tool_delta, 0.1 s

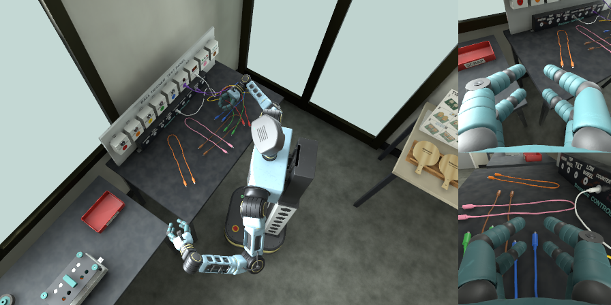R 3 1652 1165, -68 30 -67, -70 0 71, 22, tips 19 -19 131, 19 19 131, -19 19 131, -19 -19 131. L -206 1477 364, -42 43 80, 88 0 47, 22, tips 19 19 131, 19 -19 131, -19 -19 131, -19 19 131. Base. Camera 1731, 2 89 45, 100 -3 0

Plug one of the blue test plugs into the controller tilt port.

R494501504500499500501t500500500i500499500m500500500r500500500 L500500500500500500501t500500500i500500500r500500500
